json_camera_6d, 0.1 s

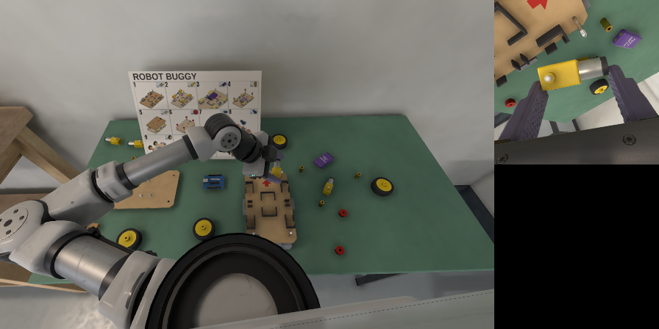R 87 10 601, 62 35 71, 15 -93 33, 62. Base. Head -7 54. Camera 634, 0 -58 -81
{"arm": {"position": [0.087, 0.010, 0.601], "rotation": [-0.771, 0.096, 0.630, 0.150, -0.934, 0.326], "gripper": 0.062}, "base": [0.000, 0.000, 0.000], "head": [-0.128, 0.948]}

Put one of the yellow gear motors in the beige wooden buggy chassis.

{"arm": {"position": [0.049, 0.058, 0.586], "rotation": [-0.688, 0.294, 0.664, 0.047, -0.895, 0.445], "gripper": 0.060}, "base": [0.000, 0.000, 0.000], "head": [-0.128, 0.948]}
